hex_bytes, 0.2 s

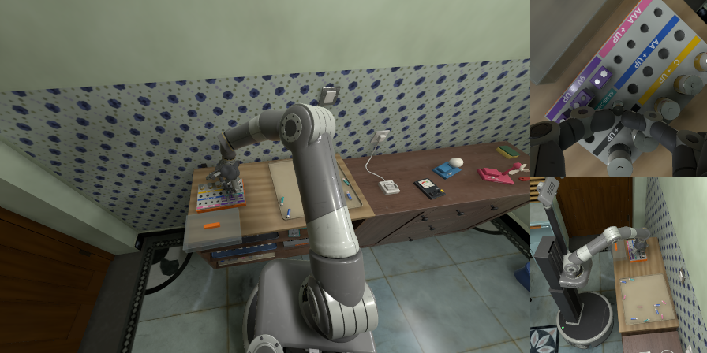R -192 741 513, -17 97 -18, -75 -1 66, 7, tips 0 -17 158, 30 118 163, 0 13 161, -30 116 164. Base. Camera 1653, 0 78 63, 100 0 0

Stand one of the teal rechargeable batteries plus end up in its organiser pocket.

80480281B7F8761803FA6800800800800800800800800800800800800800800800
